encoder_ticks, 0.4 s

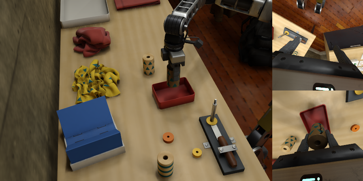R joints 105 58 -100 94 -82 92 -128, 468 -315 135, 0 0 -100, 30 95 0, 49. L joints 152 40 -109 107 -40 99 -116, 306 153 352, 0 0 -100, 0 100 0, 110. Torso joints 356. Base. Camera 917 348 846, -28 -65 -71, -88 46 -7
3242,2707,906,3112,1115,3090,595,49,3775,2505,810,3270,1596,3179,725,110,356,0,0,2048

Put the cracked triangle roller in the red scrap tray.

3234,2712,905,3114,1108,3081,592,39,3775,2505,810,3270,1596,3179,725,110,356,0,0,2048
